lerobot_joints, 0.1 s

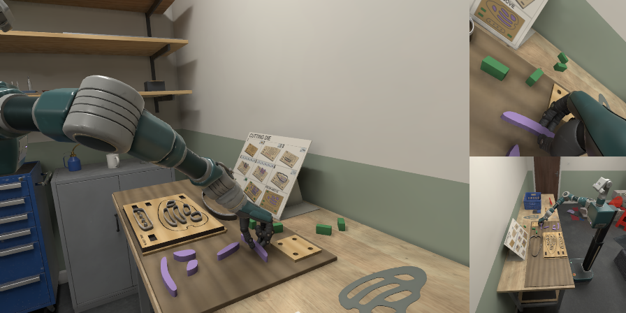R joints 89 52 -123 85 49 -34 70, 627 -301 33, 0 -1 -100, 99 -12 0, 8, tips 15 35 124, 24 59 125, 6 59 125, -10 40 63, -21 39 57. Torso joints 817. Base. Camera 244 -917 416, 46 87 -19, 88 -48 -5
{"j1.pos": 89.4, "j2.pos": 52.5, "j3.pos": -122.8, "j4.pos": 85.4, "j5.pos": 49.3, "j6.pos": -34.4, "j7.pos": 70.3, "grip.pos": 9, "thumb_x.pos": 15.2, "thumb_y.pos": 35.4, "thumb_z.pos": 123.8, "index_x.pos": 23.6, "index_y.pos": 58.7, "index_z.pos": 124.9, "middle_x.pos": 5.7, "middle_y.pos": 59.0, "middle_z.pos": 124.6, "ring_x.pos": -9.8, "ring_y.pos": 40.2, "ring_z.pos": 63.2, "little_x.pos": -20.6, "little_y.pos": 38.7, "little_z.pos": 57.0, "t1.pos": 817.4, "forward.pos": 0.0, "left.pos": 0.0, "turn_left.pos": 0.0}

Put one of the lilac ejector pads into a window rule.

{"j1.pos": 93.4, "j2.pos": 54.4, "j3.pos": -122.6, "j4.pos": 88.4, "j5.pos": 53.4, "j6.pos": -36.6, "j7.pos": 65.7, "grip.pos": 0, "thumb_x.pos": 16.3, "thumb_y.pos": 50.8, "thumb_z.pos": 118.4, "index_x.pos": 22.5, "index_y.pos": 50.9, "index_z.pos": 123.0, "middle_x.pos": 5.3, "middle_y.pos": 51.9, "middle_z.pos": 121.3, "ring_x.pos": -9.9, "ring_y.pos": 40.3, "ring_z.pos": 60.8, "little_x.pos": -20.0, "little_y.pos": 39.7, "little_z.pos": 54.5, "t1.pos": 817.5, "forward.pos": 0.0, "left.pos": 0.2, "turn_left.pos": 0.0}
